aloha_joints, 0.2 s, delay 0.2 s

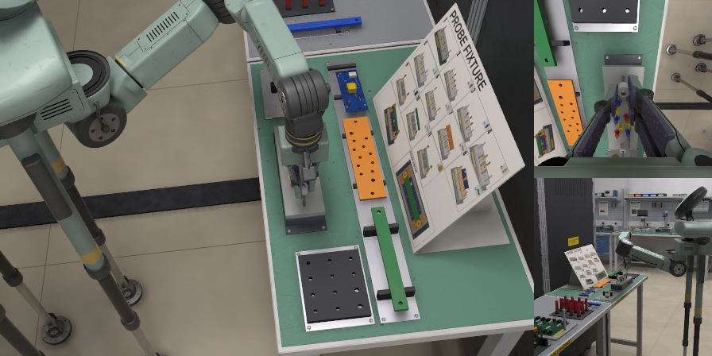R joints -12 111 78 107 66 95 13, 536 -324 923, 0 0 -100, -93 37 0, 13. Torso joints 571. Camera 201 -952 1918, 23 55 -81, 89 -45 -6
[-0.205, 1.932, 1.354, 1.874, 1.157, 1.657, 0.223, 0.11, 0.571]

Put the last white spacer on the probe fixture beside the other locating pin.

[-0.208, 1.889, 1.414, 1.921, 1.215, 1.602, 0.206, 0.00, 0.571]
